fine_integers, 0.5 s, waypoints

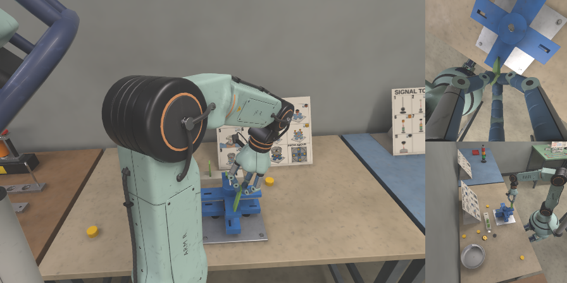R 283 -148 208, 1 27 -96, 0 -96 -27, 2, tips 0 -11 146, 6 6 144, -5 6 144. Base. Camera -249 -73 718, 84 0 -54, -3 -100 -5
28255,-14784,20830,-28630,-57,-87,191,0,-1073,14624,612,577,14395,-518,572,14412,0,0,0

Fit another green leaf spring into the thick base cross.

28229,-13608,15865,-28648,-48,-121,238,0,599,13704,-855,-467,13305,989,-715,13212,-29,10,1
